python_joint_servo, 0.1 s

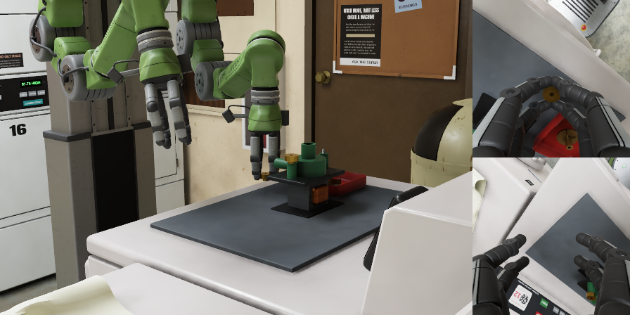R joints 11 -29 80 77 56 -143 -88, 485 -277 178, 30 -6 -95, -65 72 -25, 68, tips 18 -42 147, 18 42 147, -18 42 146, -18 -42 147. L joints -26 -14 57 70 121 146 91, 437 23 49, 0 0 -100, -56 83 0, 0, tips 19 6 146, 18 -6 147, -18 -5 146, -18 6 146. Torso joints 805. Base. Camera 1282 -985 378, -66 72 -22, 74 68 -2
right.servo_j([0.190, -0.503, 1.398, 1.344, 0.980, -2.501, -1.531])
right.gripper.move(0.068)
right.move_thumb(0.018, -0.042, 0.147)
right.move_index(0.018, 0.042, 0.147)
right.move_middle(-0.018, 0.042, 0.146)
right.move_ring(-0.018, -0.042, 0.147)
left.servo_j([-0.455, -0.248, 0.989, 1.217, 2.118, 2.554, 1.590])
left.gripper.move(0.000)
left.move_thumb(0.019, 0.006, 0.146)
left.move_index(0.018, -0.006, 0.147)
left.move_middle(-0.018, -0.005, 0.146)
left.move_ring(-0.018, 0.006, 0.146)
torso.move(0.805)
base.move(0.000, 0.000, 0.000)

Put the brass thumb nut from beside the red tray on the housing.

right.move_thumb(0.018, -0.043, 0.147)
right.move_ring(-0.018, -0.043, 0.147)
left.servo_j([-0.455, -0.249, 0.998, 1.211, 2.110, 2.564, 1.583])
left.move_thumb(0.019, -0.006, 0.141)
left.move_index(0.018, 0.013, 0.138)
left.move_middle(-0.018, 0.009, 0.138)
left.move_ring(-0.018, -0.009, 0.138)
